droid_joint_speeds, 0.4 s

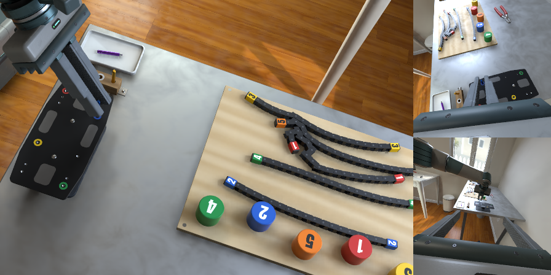R joints 26 22 -16 135 -133 73 -4, 596 -65 243, 65 70 -30, 75 -65 12, 128. L joints 82 14 -91 41 -128 76 83, 904 295 87, 38 43 -82, 75 -67 0, 15. Torso joints 688. Camera 1411 152 839, -45 32 -83, 31 93 19

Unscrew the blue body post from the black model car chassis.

[0.00, 0.00, 0.00, 0.00, 0.00, 0.00, 0.00, 0.00, -0.01, 0.34, 0.00, 0.51, 0.04, -0.31, -0.48, 0.89, 0.000]
